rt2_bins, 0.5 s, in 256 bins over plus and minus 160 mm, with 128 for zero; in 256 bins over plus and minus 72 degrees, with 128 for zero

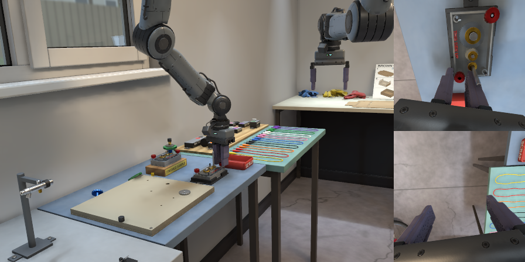R 508 -95 1099, 0 0 -100, 0 100 0, 94. L 342 254 851, -1 0 -100, 37 93 0, 24. Base. Camera -828 -188 1239, 89 40 -21, 40 -91 -6

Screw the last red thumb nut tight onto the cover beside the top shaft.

0 128 128 128 128 128 128 0 128 128 128 128 128 60 255 128 128 128
